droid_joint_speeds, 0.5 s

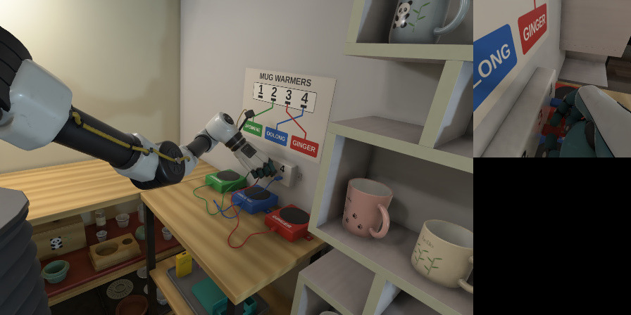R joints 45 30 47 -27 -92 139, 482 -661 116, 30 -49 -82, -86 -52 0, 4, tips 17 33 106, 19 59 109, 7 45 62, -10 43 55, -22 42 51. Torso joints 297. Base. Camera -314 -447 472, 93 -12 -35, -10 -99 8

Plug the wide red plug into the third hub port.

[0.00, 0.03, 0.04, 0.08, 0.00, -0.17, 1.00, 0.000, 0.000, 0.000, 0.000, 0.000, 0.000, 0.000, 0.000, 0.000, 0.000, 0.000, 0.000, 0.000, 0.000, 0.000, 0.000, 0.000, 0.000, 0.000]
